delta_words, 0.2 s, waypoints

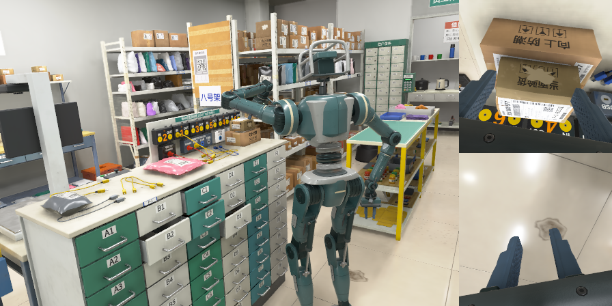R 806 931 1927, 1 100 -1, -99 1 13, 34. L 140 294 2101, -35 88 30, -67 -1 -74, 90. Base. Camera 1515, -1 24 97, 100 6 0

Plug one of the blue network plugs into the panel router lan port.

R right 0 L left 1 down 12 tipaway 1 ccw 2 tipleft 1 B500500500
